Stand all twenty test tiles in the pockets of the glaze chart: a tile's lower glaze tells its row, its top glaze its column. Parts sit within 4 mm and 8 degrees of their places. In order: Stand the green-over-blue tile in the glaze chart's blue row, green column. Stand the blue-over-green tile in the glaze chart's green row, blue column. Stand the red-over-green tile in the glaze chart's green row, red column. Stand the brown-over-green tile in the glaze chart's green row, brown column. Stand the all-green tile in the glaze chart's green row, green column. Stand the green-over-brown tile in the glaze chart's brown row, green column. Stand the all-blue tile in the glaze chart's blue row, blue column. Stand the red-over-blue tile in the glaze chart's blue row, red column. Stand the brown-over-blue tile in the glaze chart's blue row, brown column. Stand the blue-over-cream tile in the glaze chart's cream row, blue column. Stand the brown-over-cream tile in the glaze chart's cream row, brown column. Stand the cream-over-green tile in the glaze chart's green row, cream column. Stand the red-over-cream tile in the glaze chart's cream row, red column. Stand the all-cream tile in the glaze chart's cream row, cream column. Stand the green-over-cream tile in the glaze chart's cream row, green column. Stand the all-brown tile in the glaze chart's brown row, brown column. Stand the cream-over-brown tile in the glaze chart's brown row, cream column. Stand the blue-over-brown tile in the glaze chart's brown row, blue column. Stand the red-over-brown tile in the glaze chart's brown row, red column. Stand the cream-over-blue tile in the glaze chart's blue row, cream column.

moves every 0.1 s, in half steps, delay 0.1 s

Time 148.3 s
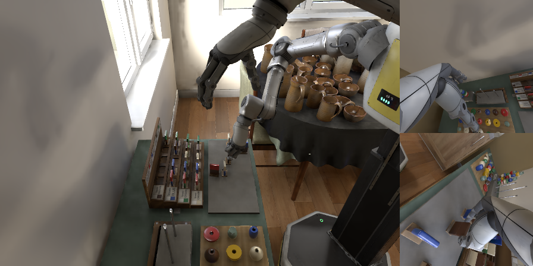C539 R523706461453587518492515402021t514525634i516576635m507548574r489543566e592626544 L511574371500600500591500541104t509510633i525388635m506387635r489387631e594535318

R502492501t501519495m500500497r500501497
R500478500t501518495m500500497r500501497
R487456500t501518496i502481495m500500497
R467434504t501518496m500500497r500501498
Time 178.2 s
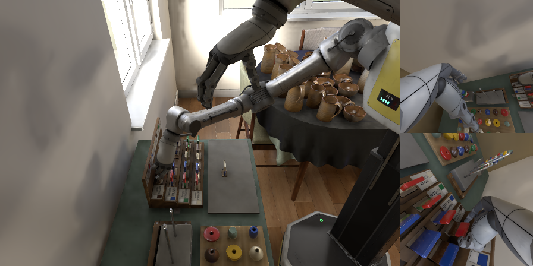C539 R451696426452587513495512401023t514523634i517576636m507549568r489546560e554647479 L511574371500600500591500541104t509510633i525388635m506387635r489387631e594534318

hold
Rt500499500
Rt500499500i500501500
Rt500497500i500502500
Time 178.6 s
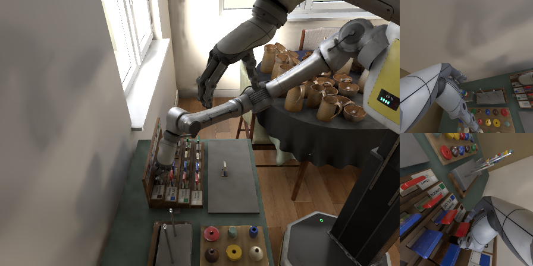C539 R451696426452587512495512401026t514521634i517577636m507549568r489546560e554647479 L511574371500600500591500541104t509510633i525388635m506387635r489387631e594534318

Ri500502500
R503494499
R503490499t500498500
R503482499498504499500t500499500
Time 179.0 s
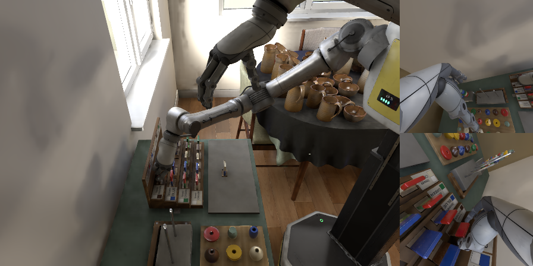C539 R451696426452587512495512401029t513519634i517579636m507549568r489546560e553647479 L511574371500600500591500541104t509510633i525388635m506387635r489387631e594534318

R505474498499510497500
R511460501496522494500t500501500
R521450503495532491500t501502500i500498500m500498513r500497511e507510490
R543454507493544488500t501506500i500494500e525526494
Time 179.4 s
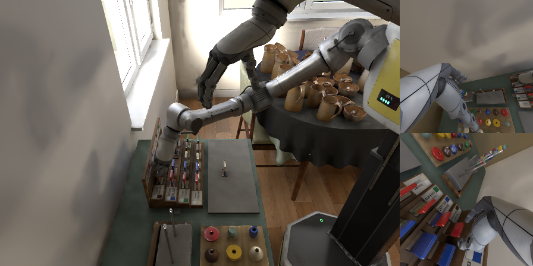C539 R452690426456588516484510402029t513519634i517579636m507549568r489546560e554647480 L511574371500600500591500541104t509510633i525388635m506387635r489387631e594534318

R566466514490552484500t502509500i500491500e540542499
R584484520489554486500t502510500i500494500
R593498523488554488500t502510500i500494500
R601506526486556487500t500502500i500495499
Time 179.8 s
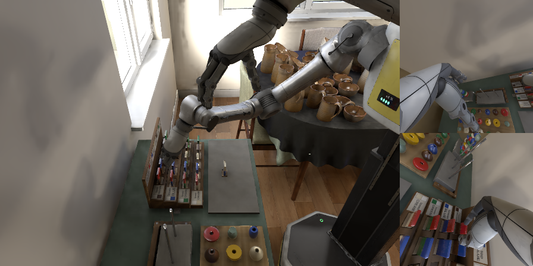C539 R466684430472594522451506413014t515529634i517571636m507547580r489543571e563656481 L511574371500600500591500541104t509510633i525388635m506387635r489387631e594534318

R602508527484556488500t500506498i501489497m500500497r500501498
R602510527485556490500t500501500i500499500m499500500r500500501
R602510527484556492500i500501500r500500501
R602510527483556494500t500506499i500496499m500500499r500500499e601548466
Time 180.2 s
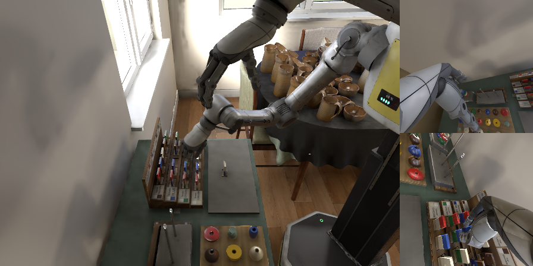C539 R487686436487598518421501439006t516533634i517565635m507547579r489543571e581668480 L511574371500600500591500541104t509510633i525388635m506387635r489387631e594534318

R602510527483556494500t500500501i499502501m500500501r500500501e602542467
R598518527484556497500t500503499i500498500m500501500r499500500e595530497
R590526525483554498500t499497501i499504501m500500501r500500501e588518525
R572536521485548499500e576512523
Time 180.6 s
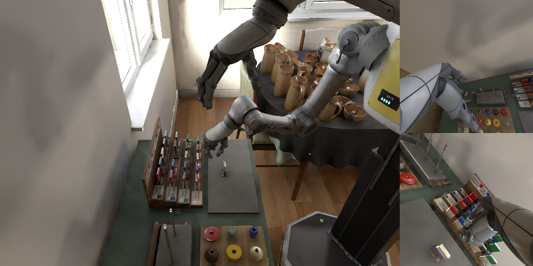C539 R508689441495600508403497475004t516536634i517564635m507547580r489543571e603677477 L511574371500600500591500541104t509510633i525388635m506387635r489387631e594534318

R551540513488538501500e558506519
R529536505493526501500e532502516
R513526500496516500500i500501500e514498513
R504514500
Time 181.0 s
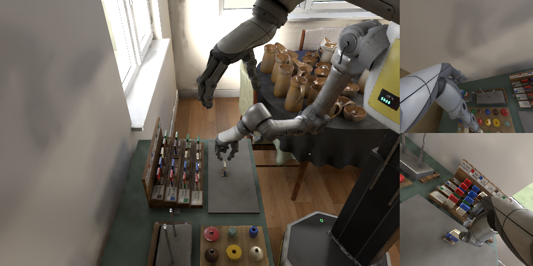C539 R517697444495600501400495500007t516533634i517566635m507547580r489544571e617679482 L511574371500600500591500541104t509510633i525388635m506387635r489387631e593535318

hold
hold
hold
R503506499
R500516500t501502500i500499500
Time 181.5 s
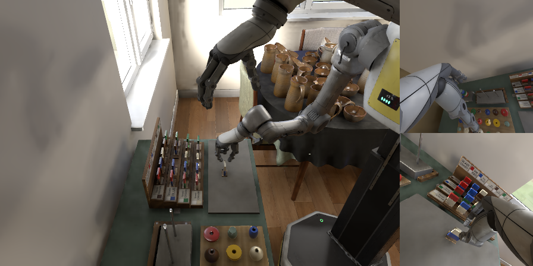C539 R517698444495600500400495502007t516533634i517567635m507547580r489544571e617679483 L511574371500600500591500541104t509510633i525388635m506387635r489387631e593534318

R500526500t501506500i500496500
R500528500
R503524499t501505500i500496500
R503516499499498502500t501505500i501496500
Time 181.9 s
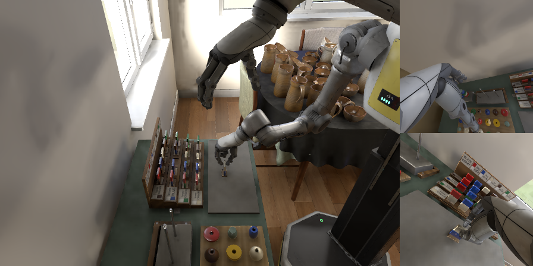C539 R516704444496600500400496502000t517538634i517563635m507547580r489544571e619679483 L511574371500600500591500541104t509510633i525388635m506387635r489387631e593534318

R503508499t501505500i501496500
R503506499t500502499i500498499
Rt501507497i501493497m500500498r500500498
Rt501512495i502488495m500500496r500500497
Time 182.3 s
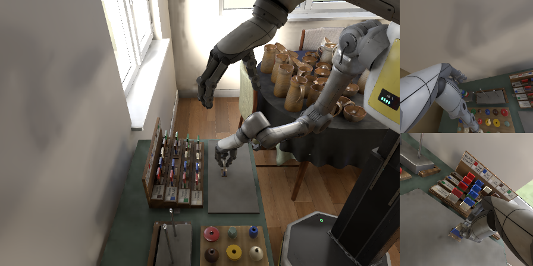C539 R517706444495600500400495501000t517540635i517562635m507547580r489544571e620679483 L511574371500600500591500541104t509510633i525388635m506387635r489387631e593534318

Rt501513495i502487495r500500497
Rt501513496i502488496m500500497r500500497
R503496499t501513496m500500497r500500497
R503486499t501513496m500500497r500500497
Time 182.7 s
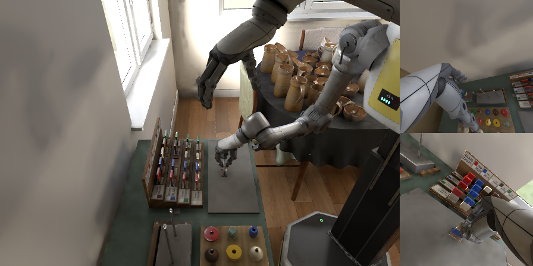C539 R516706444495600500400495501000t517541634i517561635m507547576r489544567e620679483 L511574371500600500591500541104t509510633i525388635m506387635r489387631e593534318

R497470501t501512496m500500497r500500497
R482446505t501512495m500500497r500501497
R463430509t501512495m500500497r500501497
R438430513t501512496m500500497
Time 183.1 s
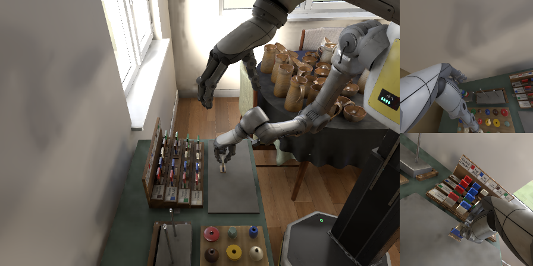C539 R514699444495600500400495501000t517541634i518561635m507547572r489544563e617678483 L511574371500600500591500541104t509510633i525388635m506387635r489387631e593534318

R421438517t501512496m500500497r500501498
R411448519500502500500t501513496m500501498
R406458519t501513496m500501498r500501499
R406464521t501513496m500501499r500501499e407466504
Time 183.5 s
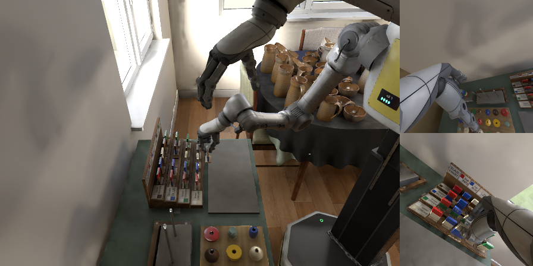C539 R496687448496600500400496502000t517541634i518561635m507548569r489545561e599675483 L510574371500600500591500541104t509510633i525388635m506387635r489387631e593534318

R405468523t501513496
R402478524t501512495
R403492522t501512495
R416520517t501512495
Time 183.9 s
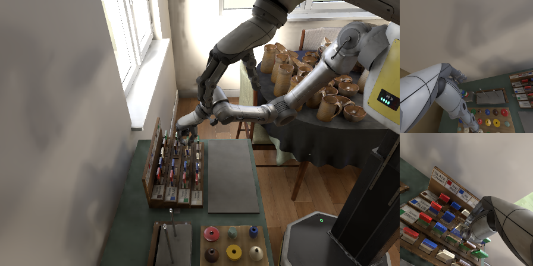C539 R475682453496600500400496502000t517541634i518561635m507549568r489546560e580667483 L511574371500600500591500541104t509510633i525388635m506387635r489387631e594534318

R436544514501502503500t501512496
R465554508
R489550504
R502536501
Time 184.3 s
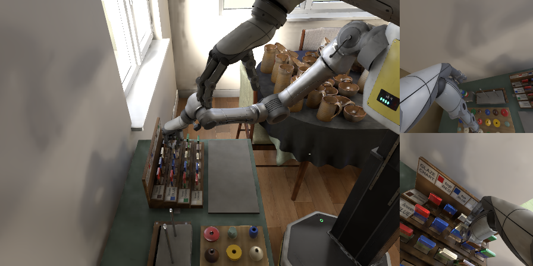C539 R463691456496600500400496503000t517541634i518561635m507549568r489546560e572663481 L510574371500600500591500541104t509510633i525388635m506387635r489387631e594534318

R504522500
R505510498
hold
R503498499
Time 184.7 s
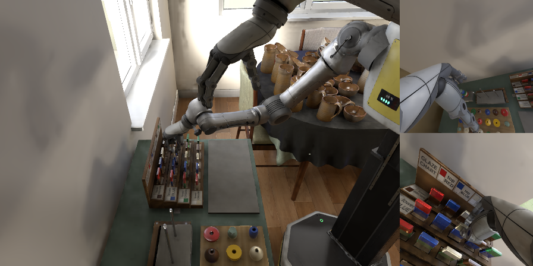C539 R463696456495600500400495503000t517541634i518561635m507549568r489546560e574664481 L511574371500600500591500541104t509510633i525388635m506387635r489387631e594534318

hold
R503496499499500502500
R504500500501502507500
R506504501502504510500
R505506498
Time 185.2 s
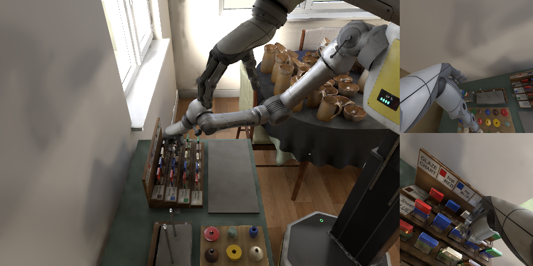C539 R463696456493600500400493503000t517541634i518561635m507549568r489546560e575664481 L511574371500600500591500541104t509510633i525388635m506387635r489387631e594534318

R504506497
R503508499499500502500
R503508499t501509497i501491497
R503506499t500503499i500497499
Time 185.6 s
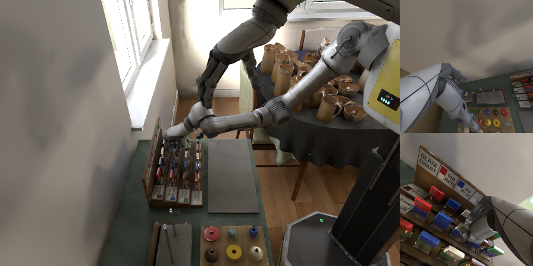C539 R463698456490600500401490504000t517541634i518561635m507549568r489546560e576666480 L511574371500600500591500541104t509510633i525388635m506387635r489387631e594534318

R503506499t500499500i500501500
hold
Rt500499500i500501500
Ri500501500
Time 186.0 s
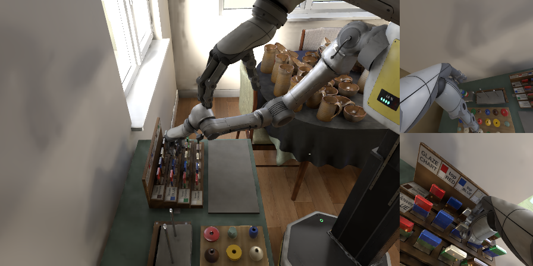C539 R463700456490600500401490505000t517539634i518562635m507549568r489546560e577666480 L511574371500600500591500541104t509510633i525388635m506387635r489387631e594534318

Rt500497500i500503500
Ri500504500
Rt500497500i500503500m500500502r500499502
Rt499498500i499502500m500501504r500499505
R503494499t500498500m500500505r500499506
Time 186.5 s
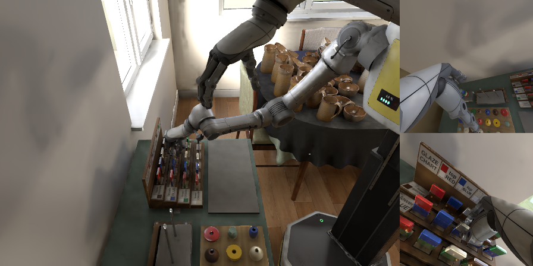C539 R463700456490600500401490505005t516536634i518566635m507549568r489546560e577666480 L511574371500600500591500541104t509510633i525388635m506387635r489387631e594534318

R503486499m500498508r500499506
R503476499t500499500m500498506r500499505
R504462500t499496500i499503500m499501504r500499504
R506438501t499493500i500506500m499500502r500499503
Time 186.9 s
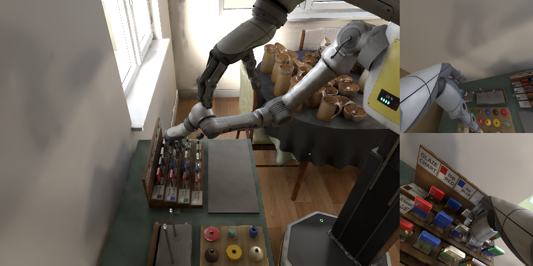C539 R463698456490600500401490505006t516535634i517567635m507547577r489544568e577666480 L511574371500600500591500541104t509510633i525388635m506387635r489387631e594534318

R515418505t499490500i500509500m500500502
R533412514t498489500i500511500
R555420524t498489500i499511500m500500502
R574436531t498489500i499511500m500500501e528506538
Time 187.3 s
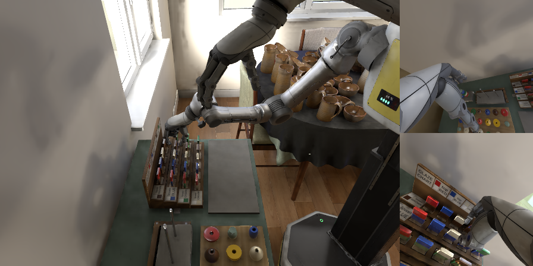C539 R466683457490599500401490505021t514525634i517576635m507547579r489543571e576665483 L511574371500600500591500541104t509510633i525388635m506387635r489387631e594534318

R585452536i500508500
R587466540501500498500
R582474537
R567482528t500499500
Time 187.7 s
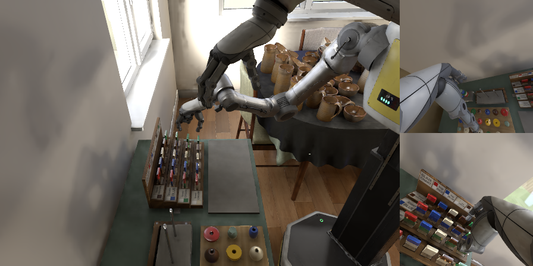C539 R483672465489599500401489505037t513514634i516588635m507547580r489543571e585667491 L511574371500600500591500541104t509510633i525388635m506387635r489387631e594534318

R547490518
R530494512
R519496507
hold
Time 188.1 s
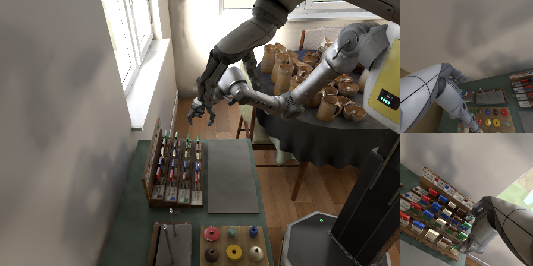C539 R493670470490599500401490505038t512513634i516588635m507547580r489543571e593669496 L511574371500600500591500541104t509510633i525388635m506387635r489387631e594535318

hold
hold
hold
hold
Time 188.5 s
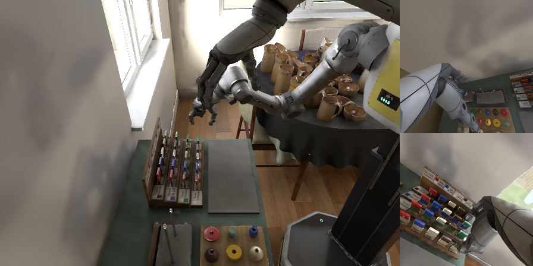C539 R494670470490600501401490505038t512513634i516588635m507547580r489543571e593669496 L511574371500600500591500541104t509510633i525388635m506387635r489387631e594534318

hold
hold
hold
hold
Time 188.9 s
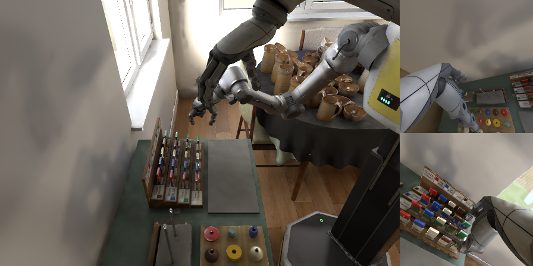C539 R494670470490600501401490505038t512513634i516588635m507547580r489543571e593669496 L511574371500600500591500541104t509510633i525388635m506387635r489387631e594534318

done
